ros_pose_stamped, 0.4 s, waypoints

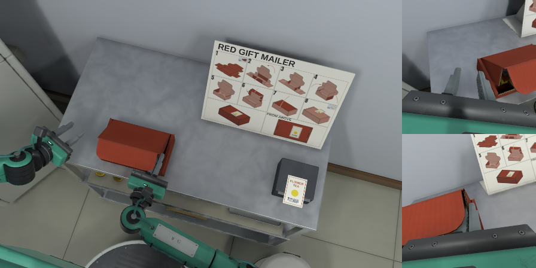R 501 11 102, 99 -2 -13, -3 -100 -10, 2. L 487 274 151, 82 -21 -54, -35 -92 -17, 32. Base. Camera 205 -214 1263, 33 10 -94, 31 -95 1
right_pose: {position: {x: 0.5013, y: 0.0108, z: 0.1017}, orientation: {x: -0.750, y: 0.042, z: -0.659, w: 0.027}}
right_gripper: {position: 0.0020}
left_pose: {position: {x: 0.4870, y: 0.2742, z: 0.1511}, orientation: {x: 0.855, y: -0.196, z: 0.481, w: 0.013}}
left_gripper: {position: 0.0321}
base: {forward: 0.0000, left: 0.0000, turn_left: 0.000}

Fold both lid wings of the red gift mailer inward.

right_pose: {position: {x: 0.5020, y: 0.0101, z: 0.1009}, orientation: {x: -0.754, y: 0.044, z: -0.655, w: 0.026}}
right_gripper: {position: 0.0000}
left_pose: {position: {x: 0.4955, y: 0.2458, z: 0.1911}, orientation: {x: 0.868, y: -0.377, z: 0.322, w: 0.038}}
left_gripper: {position: 0.0439}
base: {forward: -0.0004, left: 0.0004, turn_left: 0.000}
